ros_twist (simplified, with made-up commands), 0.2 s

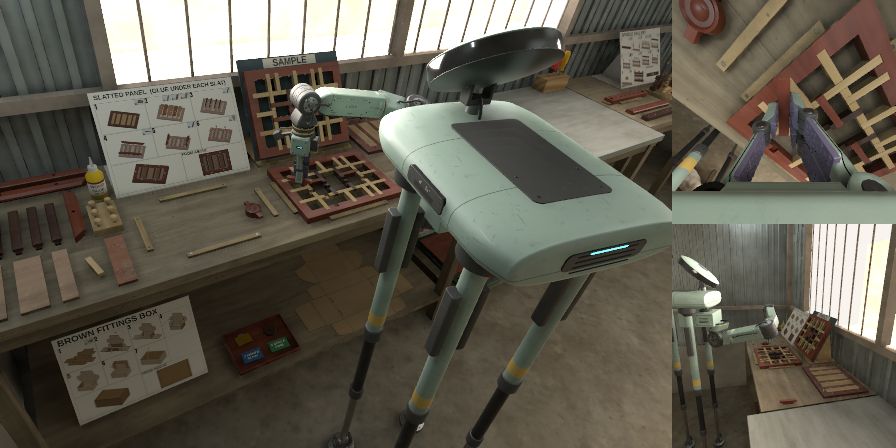R 550 225 90, 0 0 -100, 87 -49 0, 13. Base. Camera -547 612 861, 70 -34 -63, -35 -93 11

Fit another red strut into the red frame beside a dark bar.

twist: {linear: {x: 0.013, y: -0.077, z: 0.000}, angular: {x: -0.02, y: 0.00, z: 0.68}}
gripper: {position: 0.000}
cmd_vel: {linear: {x: 0.000, y: 0.000}, angular: {z: 0.00}}
